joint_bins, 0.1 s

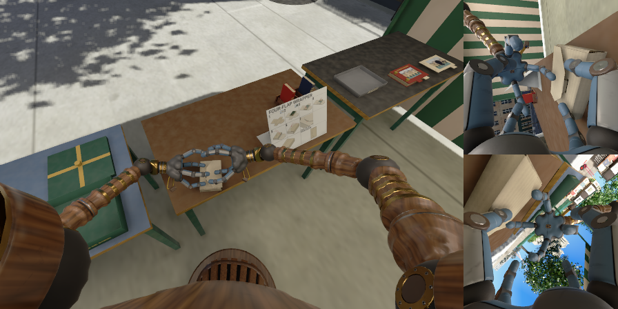R joints 32 57 -117 76 -16 39 60, 569 149 135, -16 95 -26, -5 26 97, 157, tips 0 -87 179, 90 0 179, 0 90 179, -90 0 179. L joints 85 45 -115 83 130 -57 -64, 558 189 99, 19 -95 -27, -72 5 -69, 131, tips 0 75 179, 76 0 179, 0 -75 179, -75 0 179. Torso joints 556. Base. Camera 105 8 948, 55 5 -84, 9 -100 0

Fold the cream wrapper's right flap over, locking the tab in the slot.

128 128 128 128 128 128 128 216 128 126 128 128 128 128 128 128 128 128 128 128 128 128 128 128 128 128 128 182 128 128 128 128 128 128 128 128 128 128 128 128 128 128 128 128
